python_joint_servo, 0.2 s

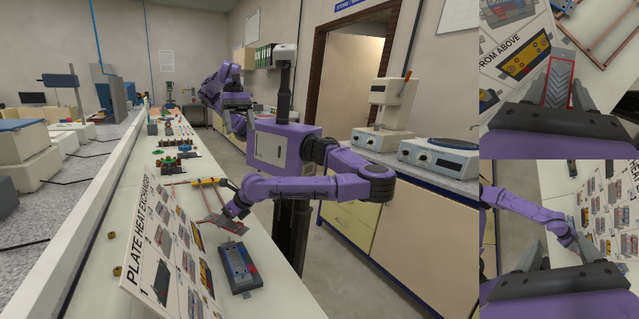R joints 136 14 85 86 109 75 -15, 429 131 1370, 22 55 -81, 93 -37 0, 67. L joints 91 61 81 116 88 57 -43, 482 110 1040, 15 -58 -80, -97 -24 0, 51. Torso joints 838. Base. Camera 887 649 1505, -62 -71 -33, -76 66 2
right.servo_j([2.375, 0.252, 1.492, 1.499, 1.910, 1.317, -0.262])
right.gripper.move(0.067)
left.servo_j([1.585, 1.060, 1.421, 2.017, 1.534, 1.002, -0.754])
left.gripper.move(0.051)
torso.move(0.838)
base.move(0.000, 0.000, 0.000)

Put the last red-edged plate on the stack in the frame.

left.servo_j([1.575, 1.066, 1.437, 1.835, 1.732, 1.197, -1.300])
left.gripper.move(0.041)
